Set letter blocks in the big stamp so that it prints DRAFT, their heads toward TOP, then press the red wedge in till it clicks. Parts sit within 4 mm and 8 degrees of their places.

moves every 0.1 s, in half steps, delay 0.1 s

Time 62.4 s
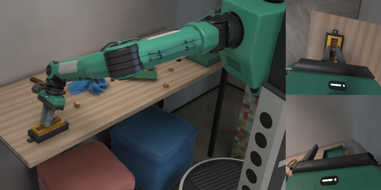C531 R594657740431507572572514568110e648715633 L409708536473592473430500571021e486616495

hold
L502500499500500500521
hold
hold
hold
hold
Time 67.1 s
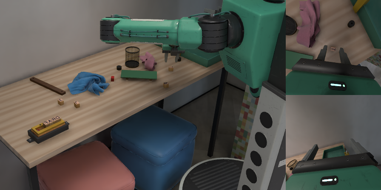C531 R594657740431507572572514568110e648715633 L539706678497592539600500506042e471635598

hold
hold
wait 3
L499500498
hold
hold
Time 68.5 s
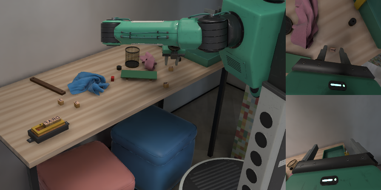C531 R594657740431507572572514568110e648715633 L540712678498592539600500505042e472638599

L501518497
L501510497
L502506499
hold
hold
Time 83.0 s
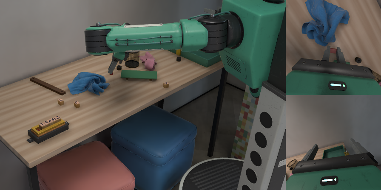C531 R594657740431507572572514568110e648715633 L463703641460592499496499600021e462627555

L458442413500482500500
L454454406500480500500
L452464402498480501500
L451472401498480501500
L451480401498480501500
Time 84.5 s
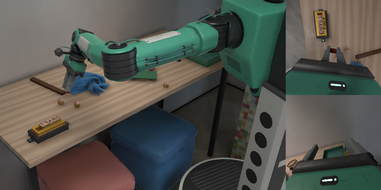C531 R594657739431507572572514568110e648715633 L423688566466592479447500585021e484619496

L452522402500480500500e518500479
L452528402500482500500e514504484
L460532412498484501500e507502491
L469534431499486503500
L479530454499490503500
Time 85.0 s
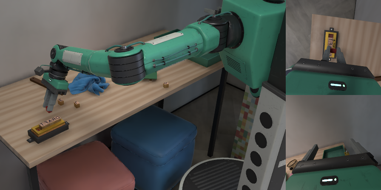C531 R594657739431507572572514568110e648715633 L410695541470592473434500575021e489618491

L489522476500494500500
L498514490
L501506496
hold
hold
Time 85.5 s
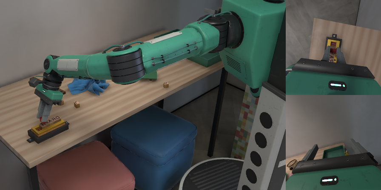C531 R594657740431507572572514568110e648715633 L407701534471592472430500571021e488618492

L504498501
hold
hold
hold
L491498488501498502500
L482498479
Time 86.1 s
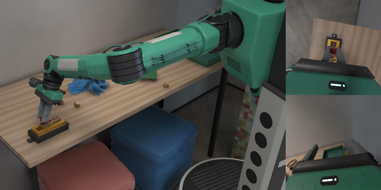C531 R594657740431507572572514568110e648715633 L407702534471592472430500571021e488618492

L481500477
L486502484
L493506492
L499510498
L504514499
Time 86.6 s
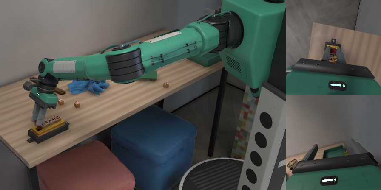C531 R594657739431507572572514568110e648715633 L403703530471592472429500571021e488618493

L504514499
L502512499
L502510499
L502508499
L502506499
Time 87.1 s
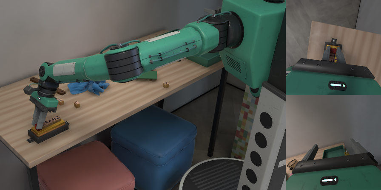C531 R594657740431507572572514568110e648715633 L403707530471591472429500571021e487618494

L502504499
hold
hold
hold
L504504499e496508501
L504512499
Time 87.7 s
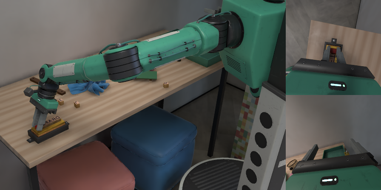C531 R594657740431507572572514568110e648715633 L403708530471591472429500571021e486618494

L502518499
L504524501
L504530501
L504536499
L504538499
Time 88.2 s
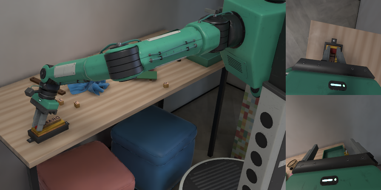C531 R595657740431507572572514568110e648715633 L403709530470591471429499571021e485619495

L504540499
hold
hold
L504528499
L504514499
L504502499
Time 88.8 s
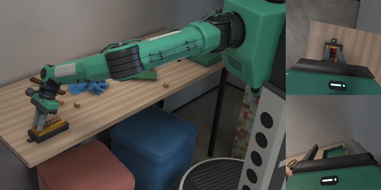C531 R595657740431507572572514568110e648715633 L403709530469591471429499571021e485619495

L504492501
L504488501
hold
L503492501
hold
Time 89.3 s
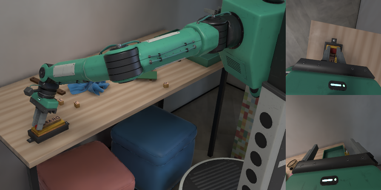C531 R594657740431507572572514568110e648715634 L403708530471591472429500571021e486618494

hold
hold
hold
L502504499
L504508499
L504506499
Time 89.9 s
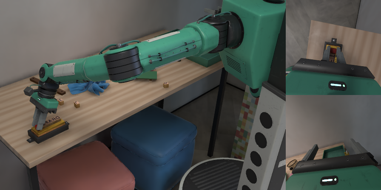C531 R594657740431507572572514568110e648715633 L403708530471591472429500571021e486618494

hold
hold
L502494499
L502488499
L504478499
L504472499
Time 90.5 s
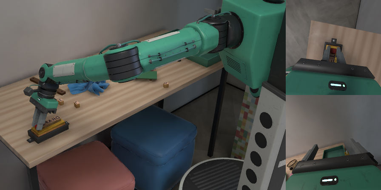C531 R594657740431507572572514568110e648715633 L403707530471591472429500571021e486618494

L502474499e502506495
L503478501
L503486501
L502492499
hold
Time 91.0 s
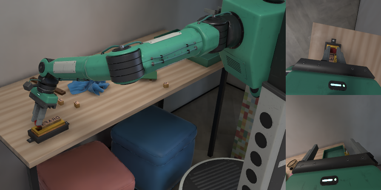C531 R594657740431507572572514568110e648715633 L403702530471591472429499571021e488619492

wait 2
L504504499
L504510499
L504514499
L503514501
L503512501
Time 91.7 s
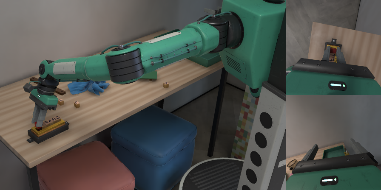C531 R594657740431507572572514568110e648715633 L403705530471591472429500571021e487619493

L502510499
L502508499
L502508499
L502512499
L502518499
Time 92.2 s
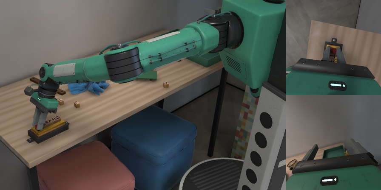C531 R594657740431507572572514568110e648715633 L403708530471591472429500571021e486619494

L504522501
L504530501
L504538499
L504546499
L504548499
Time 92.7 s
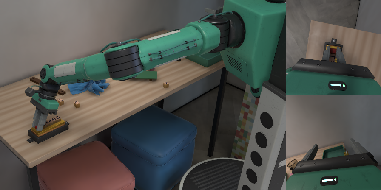C531 R595657740431507572572514568110e648715633 L403709530469591471429499571021e485618496

L504552499
hold
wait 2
L504536499
L504522499
L504510501e502506493
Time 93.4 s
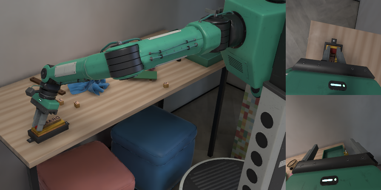C531 R595657740431507572572514568110e648715633 L403709530469590470429499571021e485618496

L504500501
L504494501
L504490501
L504488499
L504490501
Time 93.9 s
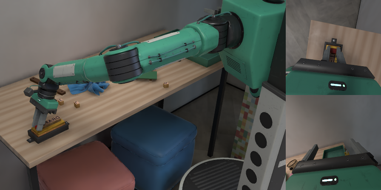C531 R594657740431507572572514568110e648715634 L403708530471591472429500571021e486619494

hold
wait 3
L502498499
hold
hold
L502502499
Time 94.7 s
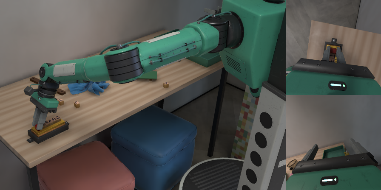C531 R594657740431507572572514568110e648715633 L403707530471591472429499571021e487619494

L502506499
L502506499
hold
hold
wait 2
L504500501500500500510
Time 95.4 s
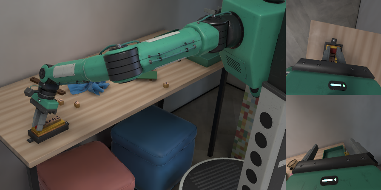C531 R594657739431507572572514568110e648715633 L403709530471591472429499571021e486619494

L504500501500500500509
L502498499
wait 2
L502496499
L502494499
L502492499
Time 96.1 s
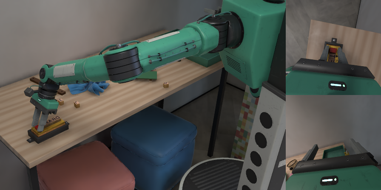C531 R594657740431507572572514568110e648715633 L403709530471591472429500571030e486619494

hold
hold
L502496499
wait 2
L504498499500500500470
hold
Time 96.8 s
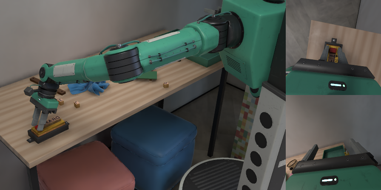C531 R594657740431507572572514568110e648715633 L403708530471591472429500571030e486619494

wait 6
L502498499
L502502499
L502508499
L502514499
L502522499
L501530497
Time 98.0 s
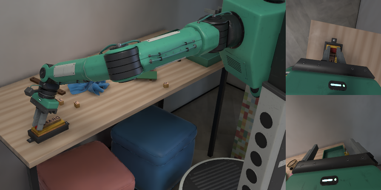C531 R594657740431507572572514568110e648715633 L403708530471591471429499571021e486618495

L501538497
L503542497
L503544497
L501548497
hold
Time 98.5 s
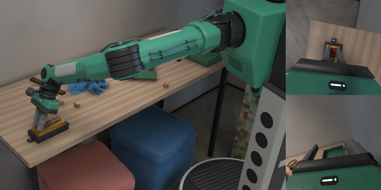C531 R595657740431507572572514568110e648715633 L403709530469590470429499571021e485618496

hold
hold
hold
L501532497
L501518497
L501508497e504504492
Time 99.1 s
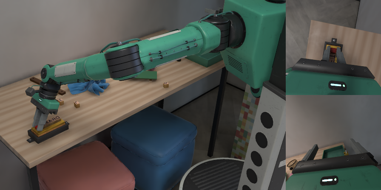C531 R595657740431507572572514568110e648715633 L403709530470591470429499571021e485618496

L502498499e504506494
L502492499
L502488499
L504486499
hold
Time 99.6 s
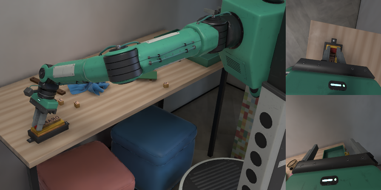C531 R594657739431507572572514568110e648715634 L403708530471591471429500571021e486619494

L504492501
hold
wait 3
L504498501
L504502501
hold
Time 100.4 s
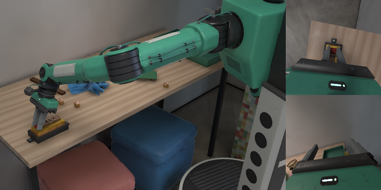C531 R594657740431507572572514568110e648715633 L403708530471591471429500571021e487619494

L502498499
hold
hold
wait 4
L504494501
hold
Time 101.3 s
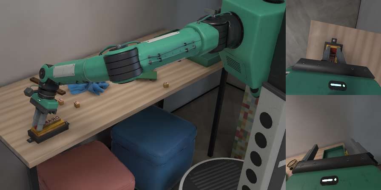C531 R594657740431507572572514568110e648715633 L403709530471591471429500571021e486619494

hold
hold
L502498499
L502500499
hold
hold
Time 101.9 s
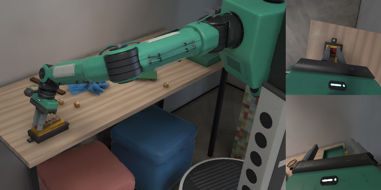C531 R594657740431507572572514568110e648715633 L403709530471591471429500571021e486619494

hold
hold
L504500499
hold
hold
L502500499502500499539
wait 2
L502500499
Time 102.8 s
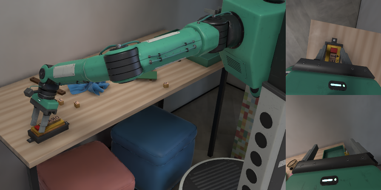C531 R594657739431507572572514568110e648715633 L403709530471592472430500571059e486619494

hold
hold
hold
L502494499
L502488499
L503476501
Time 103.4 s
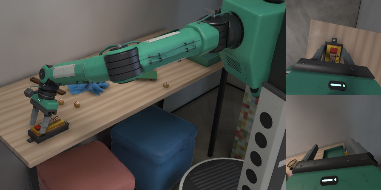C531 R594657740431507572572514568110e648715633 L403709530471592472430500571060e486619494

L508458504
L514436510
L521420518
L528410526e519502481
L532414531e516502486
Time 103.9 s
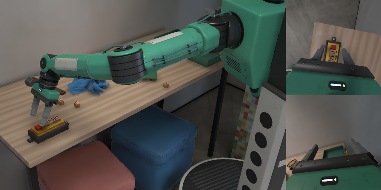C531 R594657739431507572572514568110e648715633 L405697532471592472430499571060e490618491

L529424528e511502490
L523440522e505498496
L515454512e500502500
L508472505
hold
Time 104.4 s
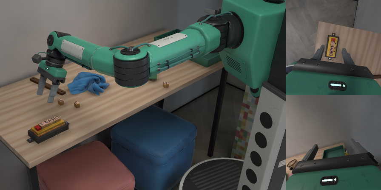C531 R594657740431507572572514568110e648715633 L411679538471592472429500571060e492618488

hold
hold
hold
hold
hold
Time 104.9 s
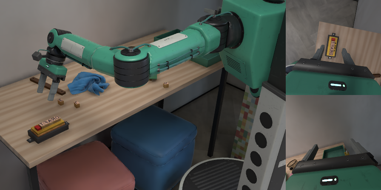C531 R594657740431507572572514568110e648715633 L412678538471592472429500571060e492618488

hold
L502496499
hold
hold
hold
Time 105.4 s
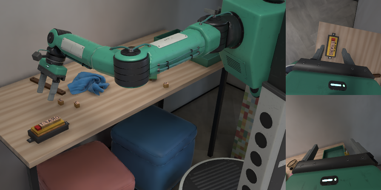C531 R594657740431507572572514568110e648715633 L412678538471592472429500571060e492618488

done
